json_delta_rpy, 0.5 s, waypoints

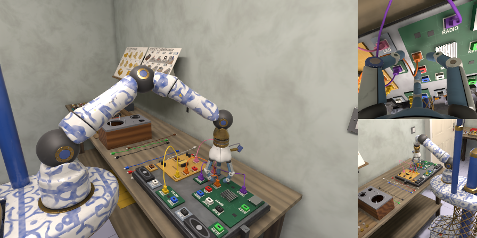R 582 -174 94, 3 -1 -100, -74 -67 -2, 49, tips 0 -39 147, 26 15 147, -25 15 147. Base. Camera 17 -637 588, 57 75 -33, 80 -60 2

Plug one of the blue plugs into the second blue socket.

{"arm": {"position": {"x": -0.7, "y": 0.3, "z": 21.8}, "grip": 0.37, "thumb": {"thumb_x": 0.0, "thumb_y": 0.1, "thumb_z": -0.2}, "index": {"index_x": 1.2, "index_y": 0.8, "index_z": 0.3}, "middle": {"middle_x": -1.7, "middle_y": 0.5, "middle_z": 0.6}}, "base": {"forward": 0.2, "left": 0.1, "turn_left": 0.0}}
